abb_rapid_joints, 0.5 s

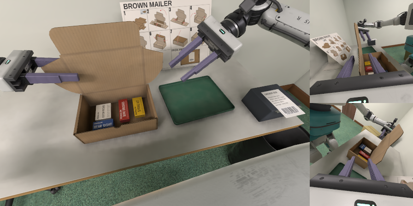R joints 80 65 -73 92 -39 79 -93, 442 -185 973, -12 84 -53, 91 31 28, 51. L joints 57 45 -48 74 -39 78 -77, 521 123 981, -6 -98 -18, -100 6 0, 56. Torso joints 271. Base. Head -16 52. Camera 142 -21 1233, 59 -17 -79, -27 -96 0
T_ROB_R: MoveAbsJ [79.8,64.8,-73.4,91.9,-39.1,79.3,-93.3], vmax, fine, tool0;
T_ROB_R: g_MoveTo 50.8;
T_ROB_L: MoveAbsJ [57.5,45.5,-47.6,74.3,-39.4,77.7,-77.3], vmax, fine, tool0;
T_ROB_L: g_MoveTo 55.9;
Set_torso [270.9];
Set_base [0.0,0.0,0.0];
Set_head [-15.9,51.9];

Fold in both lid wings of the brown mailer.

T_ROB_R: MoveAbsJ [69.4,65.6,-71.8,85.5,-22.0,70.3,-90.0], vmax, fine, tool0;
T_ROB_L: MoveAbsJ [57.2,44.9,-47.8,75.1,-39.9,76.6,-77.0], vmax, fine, tool0;
T_ROB_L: g_MoveTo 0.0;
